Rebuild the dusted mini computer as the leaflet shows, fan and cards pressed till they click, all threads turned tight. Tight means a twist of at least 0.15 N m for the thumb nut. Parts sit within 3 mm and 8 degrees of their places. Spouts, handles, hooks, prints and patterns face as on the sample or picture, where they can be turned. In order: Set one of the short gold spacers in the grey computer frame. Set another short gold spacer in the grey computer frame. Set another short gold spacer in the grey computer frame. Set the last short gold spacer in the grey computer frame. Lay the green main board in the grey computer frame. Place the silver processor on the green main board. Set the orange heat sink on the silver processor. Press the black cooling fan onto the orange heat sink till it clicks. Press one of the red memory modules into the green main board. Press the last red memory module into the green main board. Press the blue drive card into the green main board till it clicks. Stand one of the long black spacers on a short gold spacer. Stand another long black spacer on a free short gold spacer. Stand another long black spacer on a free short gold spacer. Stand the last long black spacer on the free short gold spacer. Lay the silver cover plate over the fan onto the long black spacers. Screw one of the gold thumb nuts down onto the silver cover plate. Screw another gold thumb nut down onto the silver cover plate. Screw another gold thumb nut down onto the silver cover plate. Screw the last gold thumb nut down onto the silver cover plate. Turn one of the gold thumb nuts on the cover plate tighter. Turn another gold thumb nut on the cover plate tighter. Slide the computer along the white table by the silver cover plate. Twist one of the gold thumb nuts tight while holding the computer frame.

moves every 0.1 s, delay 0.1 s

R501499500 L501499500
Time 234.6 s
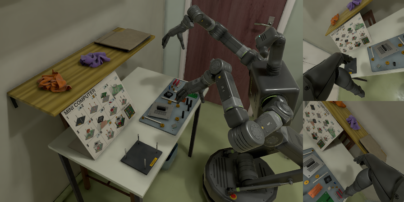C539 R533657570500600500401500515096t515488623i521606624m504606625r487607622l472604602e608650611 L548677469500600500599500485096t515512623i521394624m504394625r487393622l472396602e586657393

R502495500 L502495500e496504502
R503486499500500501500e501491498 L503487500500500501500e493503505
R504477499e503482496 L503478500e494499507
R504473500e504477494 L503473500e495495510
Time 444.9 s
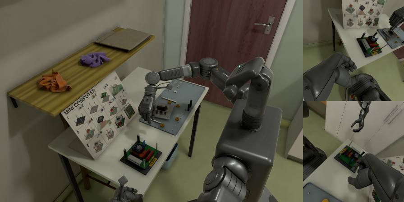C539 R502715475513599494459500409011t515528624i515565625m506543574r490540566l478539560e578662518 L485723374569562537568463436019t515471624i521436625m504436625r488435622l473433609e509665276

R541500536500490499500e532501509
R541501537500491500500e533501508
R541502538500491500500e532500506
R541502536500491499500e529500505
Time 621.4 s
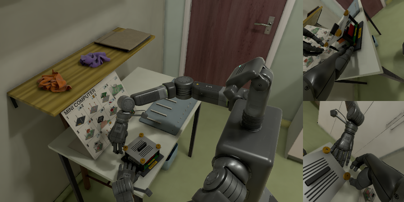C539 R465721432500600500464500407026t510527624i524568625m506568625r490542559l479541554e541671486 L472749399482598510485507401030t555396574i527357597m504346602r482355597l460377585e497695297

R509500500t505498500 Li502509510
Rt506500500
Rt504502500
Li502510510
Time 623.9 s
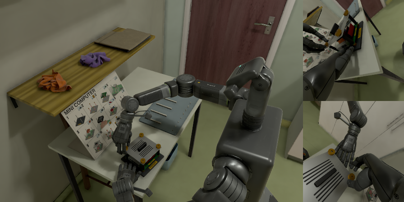C539 R470721430500600500464500407033t515520625i524568625m506568625r490541560l478540555e543671490 L472749399482598510485507401030t555396574i527356597m505346602r482355597l460377585e497695297

R496500488t501505500
R492500490t500506499
R488500495t498505499 Lm502513513
R486499499t496505499
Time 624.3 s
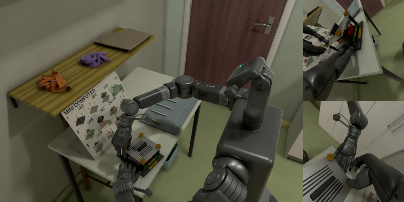C539 R469721425500600500464500407031t519522625i524568625m506568625r490541560l478540555e541671487 L472749398482598510485507401030t555396574i527356597m504346602r482355597l460377585e497695297

R487499506t494503499
R489500511t494501500
R494501513t496498500
R498500515t496496501
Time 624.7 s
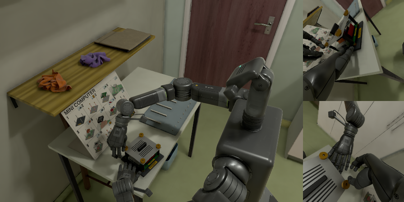C539 R463721427500600500464500407022t516531623i524568625m506568625r490541560l478540555e539671483 L472749398482598510485507401030t555396574i527356597m504346602r482355597l460377585e497695297

R502499518t497494501
R506500519t499493501e507497512 Li502510510
R513500512t501495501
R517499504t502498500r500500502l500500502
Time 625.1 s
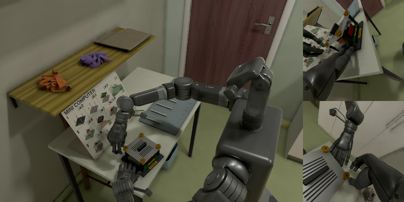C539 R464722433500600500464500407026t512527624i524568625m506568625r490541560l478540555e541671486 L472749399482598510485507401030t555396574i527356597m504346602r482355597l460377585e497695297

R513499501t502500500i499500500r500500503l501499503 Lm503513512
Rl501499504
R500500500t501500500m500501500r500500502l500500502
Ri500501500r500500502l500500501 Lm503513512
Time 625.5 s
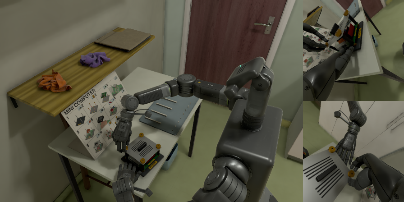C539 R469721434500600500464500407028t514525624i524568625m506568625r490541563l479539558e544671491 L472749399482598510485507401030t555396574i527357597m504347602r482355597l460377585e497695297

Rl500500501
hold
R502499497r500499501
R504499490
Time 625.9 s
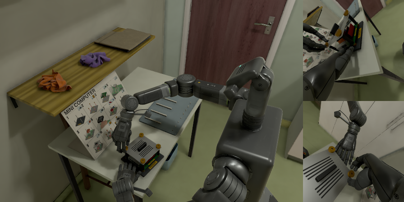C539 R469721433500600500464500407029t515525624i524569625m506569625r490541565l479539559e544671490 L472749399482598510485507401030t555396574i527357597m504347602r482355597l460377585e497695297

R505499486
R503500485
R499500486t501504500
R494500487t501506499
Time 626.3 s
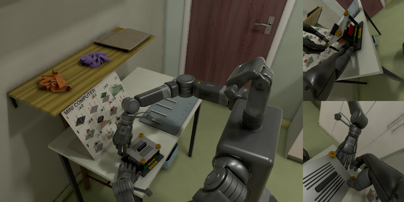C539 R470721428500600500464500407034t515520625i524569625m506569625r490540566l479539560e543671490 L472749399482598510485507401029t555396574i527357597m504347602r482355597l460377585e497695297

R490500491t499508499 Li502509509
R486500496t497508499
R485500503t495505499
R487500508t494502500
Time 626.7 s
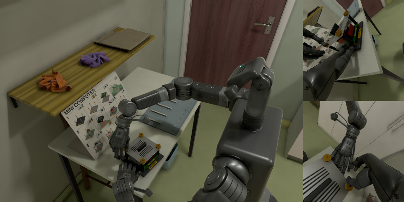C539 R466721425500600500464500407026t519528624i524569625m506569625r490540566l479539560e540671485 L472749398482598510485507401029t555396574i527357597m504347602r482355597l460377585e497695297

R492500512t495499500
R497499514t497497501
R501499515t498494501 Li502509509m503512512
R506500514t499493501e505497510
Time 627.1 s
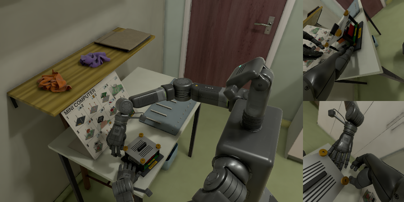C539 R463721430500600500464500407024t512530624i524569625m506569625r490540566l479539560e540671484 L472749398483598510485507401030t555396574i527357597m504347602r482355597l460377585e497695297

R511500511t501493501
R515500510t503494501
R514500507t504495501
Rt503499500
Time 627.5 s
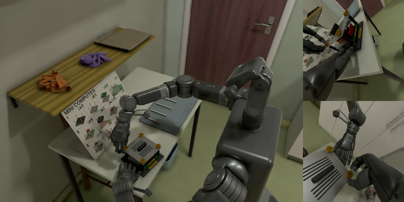C539 R468721434500600500464500407031t514523625i524569625m506569625r490540566l479539560e544671490 L472749399482598510485507401030t555396574i527357597m504347602r482355597l460377585e497695297

Rt501501500
Rt501502500
R500499501
R501500501500501500500t500506500i500496500m500495500
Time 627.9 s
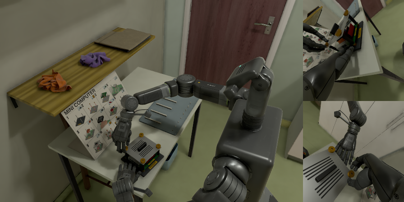C539 R469721434500600500464500407030t515524625i524569625m506569625r490540566l479539560e544671490 L472749398482598510485507401030t555396574i527356597m504346602r482355597l460377585e497695297

R500502500500503500500
R500502500t500505500i500496500m500495500
R500501500499499500500t500500499i500496500m500495500
R500500501499497500500t500500499i500496500m500495500
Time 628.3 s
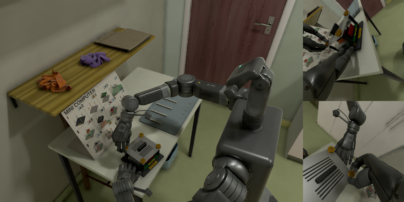C539 R469722434500600500462500407021t515528625i524565625m506564625r490540566l479539560e544671491 L472749398482598510485507401030t555396574i527357597m504346602r482355597l460377585e497695297

R500500500500499500500i500496500m500495500
Rt500499500i500496500m500501500
R501500501500502500500i500496500
R501500502500508500500i500495500 Lm502513513
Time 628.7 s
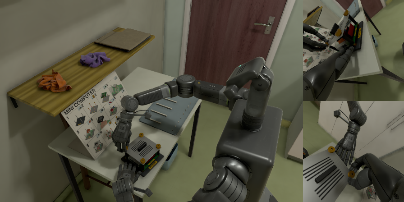C539 R469722433500600500463500407019t515526624i524560625m506562626r490540566l479539560e544671490 L472749398482598510485507401030t555396574i527356597m504346602r482355597l460377585e497695297

R500500502500517500500t501508498i499497499m500494498l500500499
R500500502500525500500t501515497i499495498m500491497r500500497l501500497e508487513
R500500501500532500500t501516496i498494497m500490497 Lm502513512
R500499501500535500500t502517495i498492497m500490496r500500497l501501497 Li501510509m503512512
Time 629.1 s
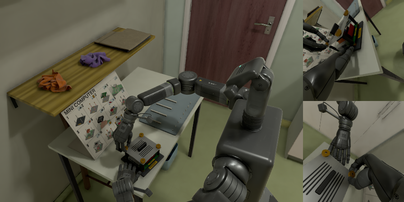C539 R469722434500600500439500421016t515529624i524559625m506561625r490540564l479539558e546669494 L472749399482598510485507401030t555396574i527356597m504346602r482355597l460377585e497695297

R500500501500536500500r500500497l501501497e504491505 Lm503513512
R500500501499537500500t502519494i498491497m499489495e501503501
R500499501499539500500t502522492i498489496m499487494r500500497l500500498
R500499501500543500500r500500497l500500498 Li502511510
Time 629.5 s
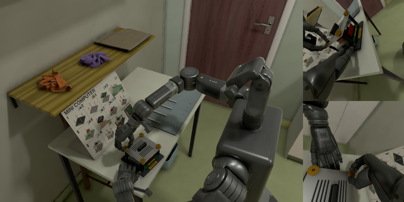C539 R469722434500600500404500471015t516530624i523559625m506561625r491540560l479540554e548665496 L472749399482598510485507401030t555396574i526357596m504346602r482355597l460377585e497695297

R500500501500546500500l500500498
R500499501500548500500r499501498l500501498
R500499501500549500500 Li502511510
R499499501500549500500e477502464 Li502511511
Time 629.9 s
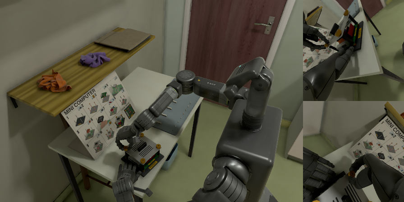C539 R468722434500600500408500539014t515530624i523558625m506561625r490541557l479541552e541666487 L472749399482598510485507401029t555396574i527357597m504347602r482355597l460377585e497695297

R500499501500547500500m499486494r500501499l500501499
R500499501500540500500
R501499501500531499500 Li502510510
R501499501500516499500t507522493i498492497m499485493r500502499
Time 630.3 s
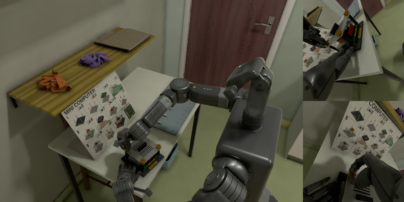C539 R468722434499600500441500581014t511530623i523557625m506561626r490541557l478541551e535668476 L472749399483598510485507401030t555396574i527357597m504347602r482355597l460377585e497695297

R501499501500506500500
R501499501500501500500t509522493
Lm502514513
R501499501500503500500
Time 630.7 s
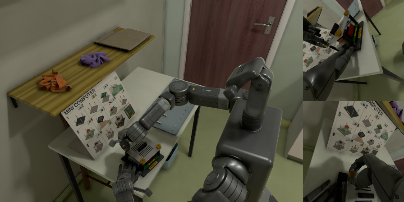C539 R468722434500600500449500586013t510531623i523557625m505561626r490543556l478542551e533668472 L472749399483598510485507401030t555396574i527357597m505346602r482355597l460377585e497695297

R500499501500517500500t510522492m501486493e494499484
R500499500500527500500 Li502510510
R500499500500519500500
hold
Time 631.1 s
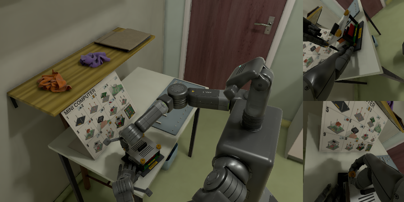C539 R468722434500600500473500596014t510531623i523557625m506562626r490543556l478542551e531669465 L472749399483598510485507401030t555396574i527357597m505347602r482355597l460377585e497695297

Rt512521492m499484492
hold
Rt509515496i499494498m499488495 Li502509510
R501499501t502505499i500498499m500497499
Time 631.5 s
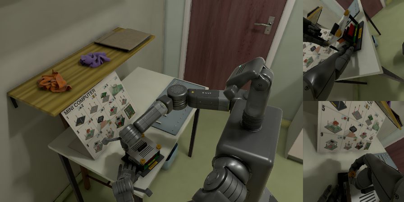C539 R468722434500600500473500596014t511531623i524557625m506562626r490543556l478542551e531669465 L472749399483598510485507401030t555396574i527357597m505347602r482355597l460377585e497695297

R502499501500500500500t499500500i500501500m501501500 Lm502513513
R502499501500498500500t499499500i499502500m501502500 Li502511511
R502500501500495500500t500498500i499502500m500502500 Li501512512
R501500501500487499500t500497500i499502500m500502500
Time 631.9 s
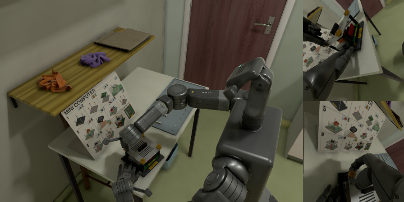C539 R468722434499600500471500596018t510529623i524560625m507565626r490543556l478542551e531669466 L472749398483598510485507401030t555396574i527356597m505346602r482355597l460377585e497695297

R501499501500476499500t501495500i500508500m500505500r500499502l500499501
R501499501500463500500t503497501i500509500r500498504l500499503e512492532 Li502512511
R500500502499454500500t504498501m500502499r500497505l501498504
R500500501499451500500i500502500r500499506l501499505e520492540 Li502511510
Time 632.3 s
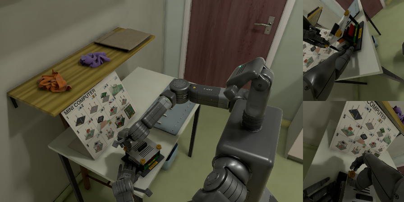C539 R469722434500600501434500575029t512525624i524568625m506569626r490541559l478540553e534667475 L472749399483598510485507401029t555396574i527357598m505347603r482355597l460377585e497695297

R500500501500449500500t502500500l500499503 Li502508507
R500499500500448500500r500500504
R500499501499450500500l500500502e521497528 Lm502513512
R500499501499454500500 Lm502513512
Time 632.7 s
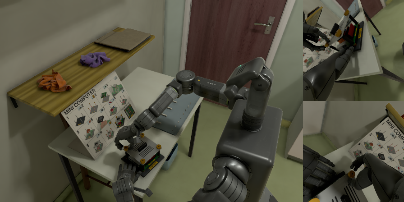C539 R469722434501600501400500509029t514525624i524569625m506569625r490540565l478539557e543665490 L472749399482598510485507401029t555396574i527357597m505347602r482355597l460377585e497695297

R499499501499458500500r500500501e512493514
R499500501499460500500l500500502 Li502509509
R499499502499462500500
R499499501499463500500
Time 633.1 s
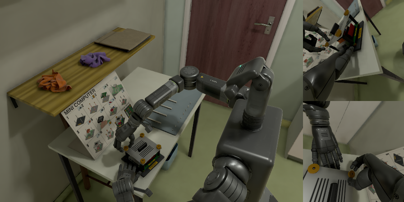C539 R469722434500600501414501450029t514525624i524569625m506569625r490540566l478539559e548663497 L472749399482598510485507401030t555396574i527357597m505346602r482355597l460377585e497695297

R499500501499462500500l501500500 Li502509509
R500500501500461500500e490525484
R500500501500458501500 Lm501513512
R500500500500453500500
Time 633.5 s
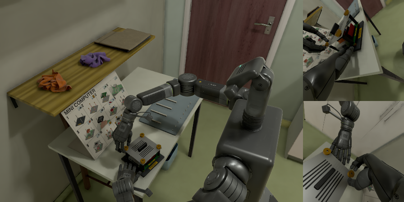C539 R469722434501600500454501411029t514525624i524569625m506569625r490540566l479539559e546671493 L472749399482598510485507401030t555396574i527357597m505347602r482355597l460377585e497695297

R500500500500453500500t501504500i500496500m500496500
R502500500500459500500m500495500
R502500501500470500500t500504500i500496500m500495500e483490468
R502499501500482500500t500499500i500495500m500495500 Li502509509
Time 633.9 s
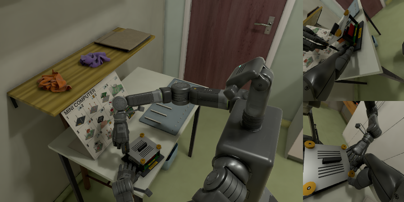C539 R469722434500600500520500402022t515527624i524565625m506564625r490540566l479539559e534672474 L472749398483598510485507401030t555396574i527357597m504346601r482355597l460377585e497695297

R501499501500493501500m500495500
R500499501i500495500m500495500 Lm502513513
R500500502501501500500i500495500m500497500
R500500501501502500500i500499500m500499499e500496501
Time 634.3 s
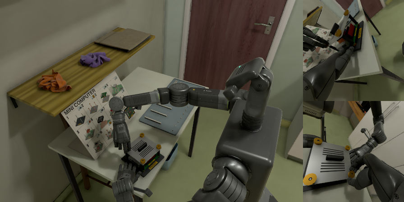C539 R469722434500600500526500403019t515526624i524560626m506560626r490540566l479539559e534671473 L472749398483598510485507401030t555396574i527357597m504346601r482355597l460377585e497695297

R500500501500510500500t501509498i499497498m500495497r500500499l500500499e504500512
R499500502500527500500t502519495i498493497m499491496r500500497l500500497 Lm501514513
R500500501500536500500i499492497
R501499501499524500500t503519494i499492497m499490496r500500497l501500497 Li502509510
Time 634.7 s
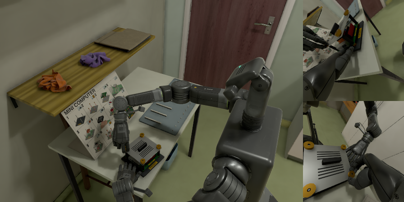C539 R469722434500600501500501400016t514529624i523559625m506560625r490540564l479539558e537672479 L472749398483598510485507401030t555396574i527357597m504346602r482355597l460377585e497695297

Rt504520494i498492497m499488495r500500497l501501498 Lm502514513
Rt505522493i498492497m499486494l501501498
Rt505523492m500486493r500500497l500500498
R499500500500506501500l500500498
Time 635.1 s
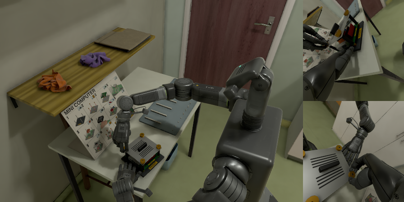C539 R469722434500600500487500401015t513529624i523557624m506560625r491540560l479540554e541673485 L472749399482598510485507401030t555396574i526356597m504347602r482355597l460377585e497695297

R499500500501524500500r500501497l500500498
R499500501500537500500e518487527
R500499501499529501500t507523492r499501498l500501498
R500499501499512500500
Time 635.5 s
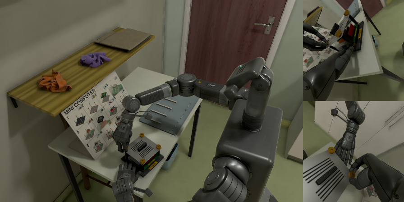C539 R469722433500600500453500411014t510530623i523556624m508562626r491541558l479540552e545671492 L472749399482598510485507401030t555396574i526357597m504347602r482355597l460377585e497695297

Rt511522492m497483492r499501499 Li503510509m503513513
hold
R499500501500502500500 Li504509508
R499500500500514500500t511523492m499485493r500502499l500501500 Li504508508
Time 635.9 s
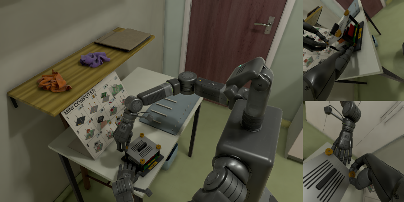C539 R469722433500600500449500414014t511530623i523556624m506560625r490542557l479541551e546669494 L472749399483598510485507401030t555396574i526357597m504347602r482355597l460377585e497695297

R499499500500528500500 Lm503513512
R500499500500526500500
R500499500500514501500
Rt513523492
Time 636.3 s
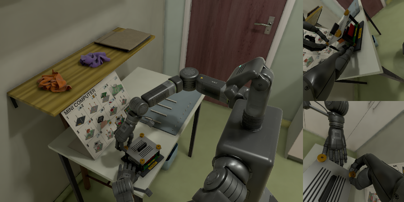C539 R469722433500600500425500433013t510530623i523556624m505560625r490543556l478542551e548664497 L472749398482598510485507401030t555396574i526357597m504346602r482355597l460377585e497695297

hold
Li504508508
R499499501500508499500e500491500
R499500501500521499500t514524492 Lm503514513
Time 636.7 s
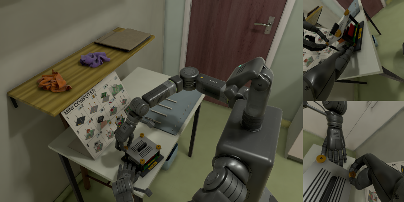C539 R469722433500600500423500437013t510530623i524556624m505560625r490543556l478542551e548663497 L472749398482598510485507401030t555396574i526357597m504346602r482355597l460377585e497695297

R499499501500521500500 Li505508508
R500499501499511500500
Rt515524491
Rt503522492i499493498m501482492
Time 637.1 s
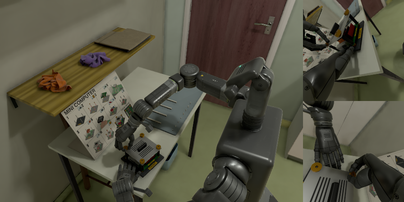C539 R469722433500600500412500452006t523536622i523554623m505560625r490543556l478542551e548660496 L472749398483598510486507401030t555396574i526356597m504346601r482355597l460377585e497695297

Rt495512495i499493498m501485494
R501500503t494506498i499495498m500490495r500499501
Rt493493503i500503500m499500498r500499502l501498503
R502501502501499500500t491482505i501513501m500510500r500496506l501499505 Li504509509
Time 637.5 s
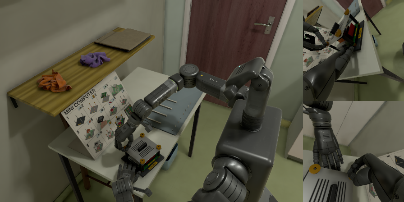C539 R468722433500600499412499452000t527545619i523554624m506557625r490543556l478542551e548660496 L472749399483598509485507401030t555396574i527356596m505346601r482355597l460377585e497695297

R502501502501498500500t490478506i501514502m500512501r500498505l501498507 Lm502515514
R502501504501497499500t488475505i500511501m500512501r500499504
R501503505501495499500t487477505i500502501m500502501r500500502l500499503
R500502504500489500500t486482501i500501500m500501500r500500502
